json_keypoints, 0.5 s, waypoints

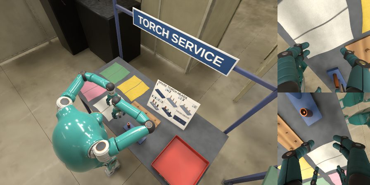R 314 -33 990, 0 1 -100, -89 45 0, 50, tips 0 -34 145, 12 32 146, -12 32 146. L 375 118 963, -1 -1 -100, 86 -51 -1, 84, tips 0 54 146, 12 -46 147, -12 -46 147. Base. Camera 6 -566 2166, 41 41 -82, 70 -71 0
{"right": {"points": [313.4, -34.5, 1110.4, 344.9, -49.2, 990.4, 282.7, -17.8, 990.5], "thumb": [0.0, -34.3, 144.9], "index": [11.5, 32.5, 146.3], "middle": [-11.5, 32.4, 146.2]}, "left": {"points": [376.4, 119.5, 1082.7, 419.4, 92.0, 962.4, 330.2, 144.5, 963.0], "thumb": [0.0, 54.5, 146.0], "index": [11.5, -46.2, 146.9], "middle": [-11.5, -46.2, 146.9]}, "base": [0.0, 0.0, 0.000]}

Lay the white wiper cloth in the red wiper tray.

{"right": {"points": [302.0, 36.3, 1105.9, 326.2, 10.9, 986.0, 278.7, 62.1, 985.9], "thumb": [0.0, -34.6, 145.0], "index": [11.5, 32.2, 146.2], "middle": [-11.5, 32.1, 146.1]}, "left": {"points": [401.1, 137.2, 1063.8, 424.1, 107.7, 943.7, 375.2, 164.8, 943.8], "thumb": [0.0, 39.1, 145.6], "index": [11.5, -33.2, 146.9], "middle": [-11.5, -33.2, 146.9]}, "base": [-0.2, 0.1, 0.000]}
